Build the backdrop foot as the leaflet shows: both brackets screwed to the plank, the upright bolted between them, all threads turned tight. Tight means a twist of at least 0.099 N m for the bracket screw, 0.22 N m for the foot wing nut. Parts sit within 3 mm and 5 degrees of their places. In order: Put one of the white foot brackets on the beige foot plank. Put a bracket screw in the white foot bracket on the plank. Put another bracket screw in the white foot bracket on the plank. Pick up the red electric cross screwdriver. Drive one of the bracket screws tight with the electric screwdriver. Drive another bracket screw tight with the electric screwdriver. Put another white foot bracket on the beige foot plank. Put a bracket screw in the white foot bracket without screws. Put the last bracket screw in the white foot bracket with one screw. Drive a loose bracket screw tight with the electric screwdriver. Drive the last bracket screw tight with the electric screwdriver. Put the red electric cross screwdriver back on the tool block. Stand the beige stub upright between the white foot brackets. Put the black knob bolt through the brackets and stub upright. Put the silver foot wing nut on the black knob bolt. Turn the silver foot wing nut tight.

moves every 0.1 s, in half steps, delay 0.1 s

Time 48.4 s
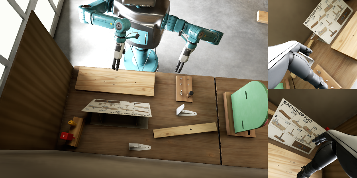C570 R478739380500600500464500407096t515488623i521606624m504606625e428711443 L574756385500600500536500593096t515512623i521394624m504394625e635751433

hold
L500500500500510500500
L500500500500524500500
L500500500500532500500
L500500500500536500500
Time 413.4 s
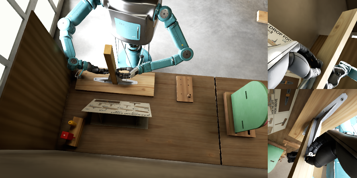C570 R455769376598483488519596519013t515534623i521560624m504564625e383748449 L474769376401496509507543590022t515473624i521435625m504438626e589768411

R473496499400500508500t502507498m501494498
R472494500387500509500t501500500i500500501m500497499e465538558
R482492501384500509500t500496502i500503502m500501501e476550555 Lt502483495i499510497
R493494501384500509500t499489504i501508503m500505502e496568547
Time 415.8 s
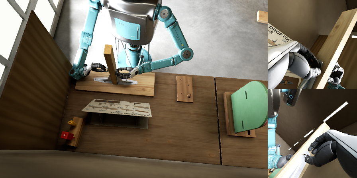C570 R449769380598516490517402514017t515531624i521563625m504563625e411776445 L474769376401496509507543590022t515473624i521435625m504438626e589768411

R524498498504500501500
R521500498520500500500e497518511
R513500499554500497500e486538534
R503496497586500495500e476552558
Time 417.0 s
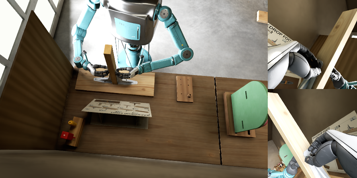C570 R455768378599504510511478403019t514530625i521562625m504564626e391782466 L474769376401496510507543590022t516473624i521434625m504438626e589768411

R499504496606502492500m499498499
R499506496607500491500e459406473
R497506497607500491500
R499506499607500494500t502502500m500498500
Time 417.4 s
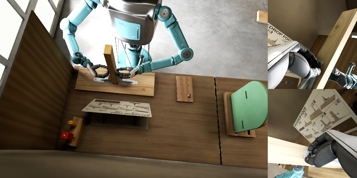C570 R455768377599488507512560421018t515530624i521563625m504564625e378759461 L474770376401496509507543590022t515473624i521434625m504438626e589768411

R499506499606500495500
R499504501606500495500
R499504501606500492500e531456452
R500504503599500494500
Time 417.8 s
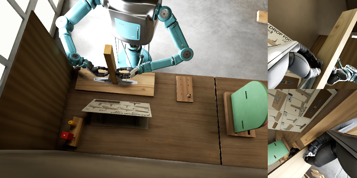C570 R454769377598483496516596478018t516530624i521563625m504564626e380750454 L474769376401496509507543590022t515473624i521434625m504438626e589768411

R500502503562500497500
Rm501497499
hold
Rt500502500m501497498
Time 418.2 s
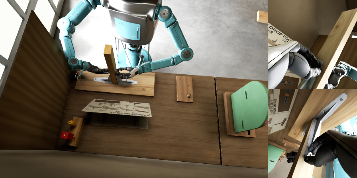C570 R455770377598483488519595524018t516531624i521563625m504564626e385746448 L474770376401496509507543590022t515473624i521434625m504438626e589768411

R499498499500500500500
hold
R499500499494500500500
R490500499460500503500m499498499
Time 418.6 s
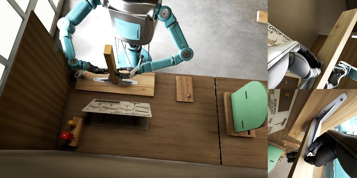C570 R454770376598483488519596523017t515531625i521563625m505563625e385746448 L474769376401496509507543590022t515473624i521434625m504438626e589768411

R482498499425500505500
R475496500401500506500t500501500
R473494502388500508500t500499500m500501501
R482494501384500509500m500502501
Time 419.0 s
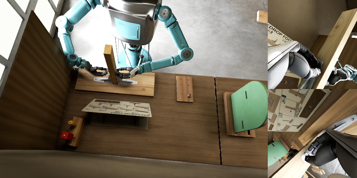C570 R450769377599483498515593467015t516532624i521563625m504561624e379750455 L474769376401497509507543590022t515473624i521434625m504438626e589768411

R493494501384500509500
R500494500385500508500
R501494501384500506500t500499500e533590530
R501496504384500506500
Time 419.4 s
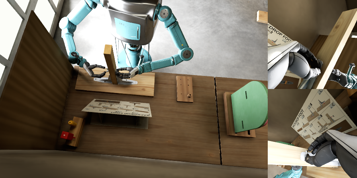C570 R449768377599494509511536407017t515531624i521563625m504563625e378765465 L474769376401497509507543590022t514473624i521434625m504438626e589768411

R500498506384500506500
R501498507384500506500
R503500506384500506500e585548471
R503502506385498508500
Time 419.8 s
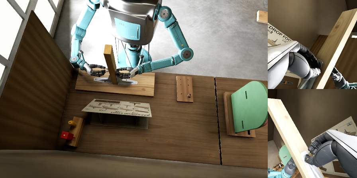C570 R449768379599510506511445417018t515530624i521563625m504563625e397785465 L474769376401497509507543590022t514473624i521434625m504438626e589768410

R501502507384498509500
R504504507383498508500
R506502506385498508500
R507502504405498507500
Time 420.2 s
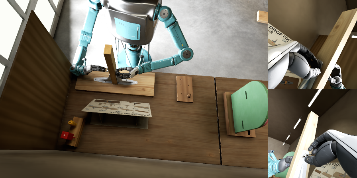C570 R449769379598517495515404477018t515530624i521563625m504563625e407784455 L474769376401496509507543590022t514473624i521434625m504438626e589768411

R507500504432496506500
R514500503462496504500
R521498498487498501500
R525498497504500501500 Lt502484496m501506497
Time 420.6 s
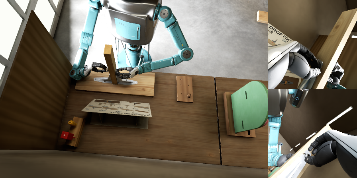C570 R452769379598516489518404519018t515530624i521563625m504563625e413775444 L474770376401496509507543590022t514473624i521434625m504438626e589768411

R523498497517500500500e499518516
R513498499552500496500
R503498497588500494500
R500496497603500492500
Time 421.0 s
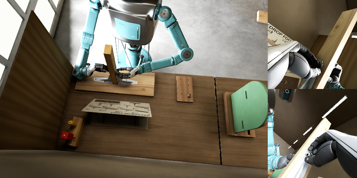C570 R455769379598518493517402492018t515530624i521563625m504563625e412779448 L474770376401496510507543590022t515473624i521434625m504438625e589768411

R499496496606500490500e458536565
R499498496606502490500
R500498494607502491500t501501500
R500500494607500491500e422474536
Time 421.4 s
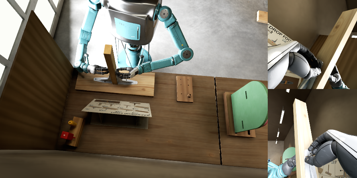C570 R455768378599512506512435425019t514530625i521563625m504564625e403787461 L474769376401496510507543590022t516473624i521434625m504438625e589768411

R500500494607500491500t501502500
R500502494606502492500
R499502496606502492500m500499500e426412495
R499504496606502492500
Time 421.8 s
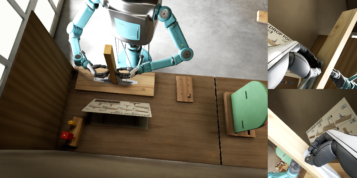C570 R455768377599499510510507401018t515530625i521563625m504564625e387778466 L474769376401496510507543590022t516473624i521434625m504438625e589768410

R499506496606502492500
R500506497607500491500m500498500e479414468
R499506499607500494500t502502499
R500506500607500494500
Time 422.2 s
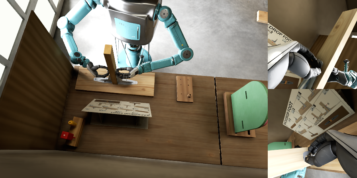C570 R455768377599486504513575435018t515530625i521563625m504564626e378759461 L474769376401496510507543590022t516473624i521434625m504438625e589768411

R501506501606500492500
R500504503606500492500
R500502503599500494500m501498499 Lt499483495m500505498
R500500500562500497500
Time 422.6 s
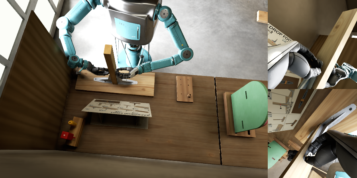C570 R455769376598482491518598506018t515531624i521563625m504564626e382749451 L474770376401496509507543590022t516473624i521434625m504438625e589768411

R500500500
Rm500498499
hold
Rt500501500m499498499
hold
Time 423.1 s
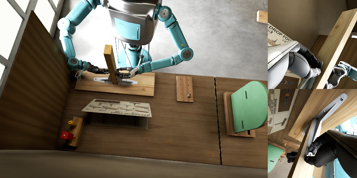C570 R455770376598483488519595524017t516531624i521563625m505563625e385747448 L474769376401496509507543590022t515473624i521434625m504438625e589768411

hold
hold
R497500500
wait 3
R489498500463500503500
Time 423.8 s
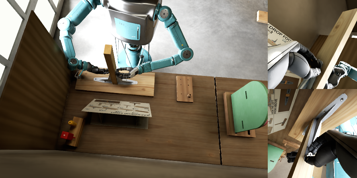C570 R454770376598483488519595524018t515531624i521563625m504563625e385747448 L474769376401496509507543590022t515473624i521434625m504438625e589768411

R479498499422500505500m500497499
R472496500398500506500m500498499
R475494500388500508500t500499500m500501500e465538558
R483492500384500509500e476548555
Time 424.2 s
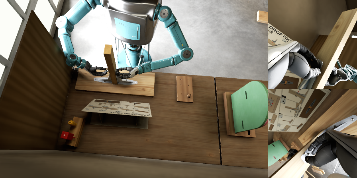C570 R450769377599483498516593467016t515531624i521563625m504561624e379751455 L474769376401497510507543590022t514473624i521434625m504438625e589768411

R493494501384500509500m500502501e495566548
R500494503384500509500
R501494504385500508500
R501496504384500506500
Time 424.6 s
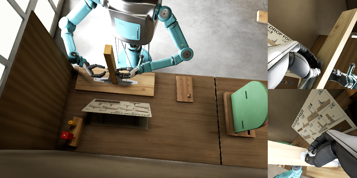C570 R449768378599494509510536407018t515530624i521563625m504563625e378764465 L474769376401497510507543590022t514473624i521434625m504438625e589768411

R501498504384500506500
R501500504384500506500e582574488
R501502507384500506500
R501502507383500508500 Lt502484496i500511497
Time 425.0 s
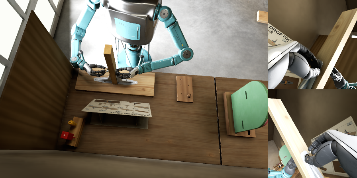C570 R449768378599509508511454412018t515530624i521563625m504563625e392783466 L474770376401497510507543590022t514473624i521434625m504438625e589768411

R503502506383498508500
R503502506384498509500e552466428
R503504506387498509500
R504502504405498507500
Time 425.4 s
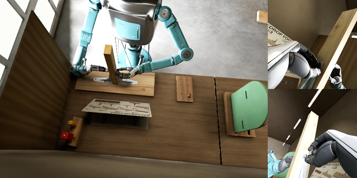C570 R449769379598517495515404477018t515530624i521563625m504563625e407784455 L474769376401496509507543590022t514473624i522435625m504438625e589768411

R508500503432498506500
R516500501462498504500
R523500500
R524500498504498501500
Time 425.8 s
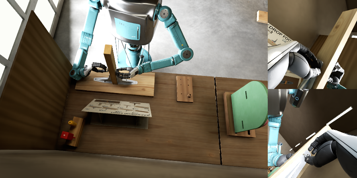C570 R451769379598516488518404519018t515530624i521563625m504563625e412775444 L474770376401496510507543590022t514473624i522435625m504438625e589768411

R521498498518500499500
R514498497552500496500
R504496496588500494500e473554558 Lt503483495
R499496496603500492500
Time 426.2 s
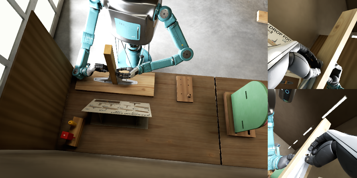C570 R455769379598517493517402493018t515530624i521563625m504563625e413780448 L474770376401496510507543590022t514473624i522435625m504438625e589768411

R497496497606500492500
R499498496607500491500
R499500496606502490500t501501500e434496550
R500500494607502491500
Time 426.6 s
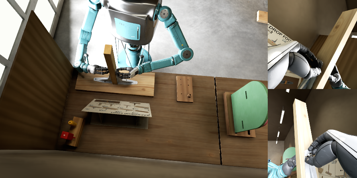C570 R455768378599512506513435425019t514530624i521563625m504564626e404787461 L474769376401496510507543590022t516473624i522434625m504438625e589768411

R500500494607502491500t501502500
R499504496606502492500
R499504496606500492500t502502500m500498499e424410492
R499504496606500492500t502502500
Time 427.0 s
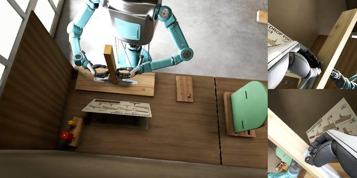C570 R455768378599499510510507401018t514530624i521563625m504564626e387778466 L474770376401496510507543590022t516473624i522434625m504438625e589768411

R499506496606502492500
R497506497607502494500
R497506497607500494500 Lt500484496m500505499
R499506499607500494500e508434455
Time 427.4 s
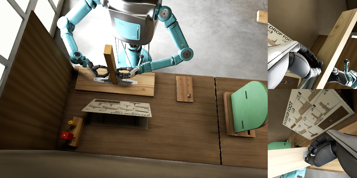C570 R455768377599487504513575435018t515530625i521563625m504564625e378759461 L474769376401496510507543590022t516473624i522434625m504438625e589768411

R500506500606500492500
R499504501606500492500
R500502503599500494500
R501500501562500497500
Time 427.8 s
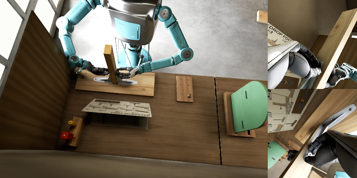C570 R454770376598482491518598506018t515530625i521563625m504564625e382748451 L474769376401496509507543590022t516473624i522434625m503438626e589768411

R500500500m500497499
hold
hold
R490498499462500502500t501502499
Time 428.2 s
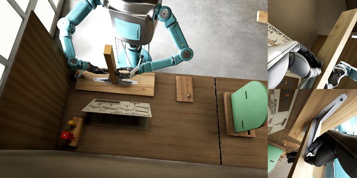C570 R454770377598483488519595524018t515530625i521563625m504563625e385747448 L474769376401496509507543590022t516473624i522434625m503438626e589768411

R482496499422500505500m500498500 Lt499483495i499512496m501504498
R473496499398500509500
R475494500388500508500t500499500m500501500
R482494501385500508500m500502500e478552557
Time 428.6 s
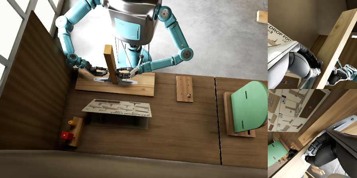C570 R450769376599484498515593467015t516532624i521563625m504561625e379751455 L474769376401497509507543590022t514473624i522435625m504438626e589768411

R493494501384500509500e495562548
R500492503384500509500
R501494504384500506500t499499500
R501496504384500506500 Lt503484496m500506498
